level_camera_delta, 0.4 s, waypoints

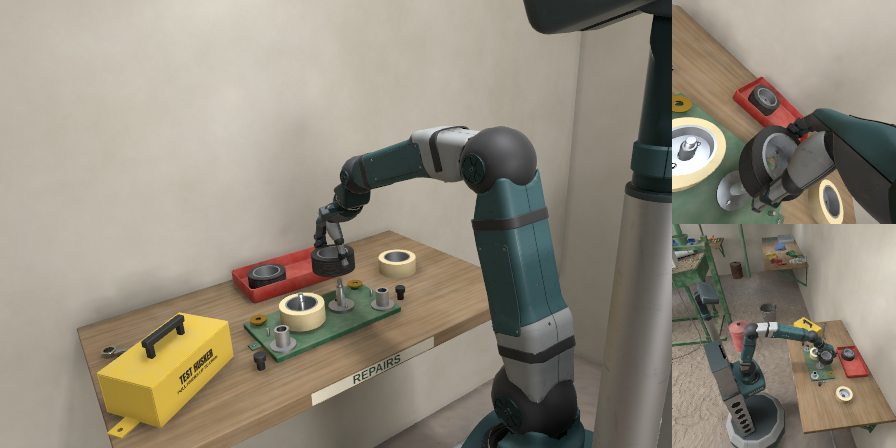R -40 450 1049, 1 100 -1, -51 1 86, 96, tips 15 -7 124, 22 104 124, 4 102 126. Base. Camera 1434, -2 34 94, 100 7 0

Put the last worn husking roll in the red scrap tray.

R465504595501503501485t501523503i498485503m500489501
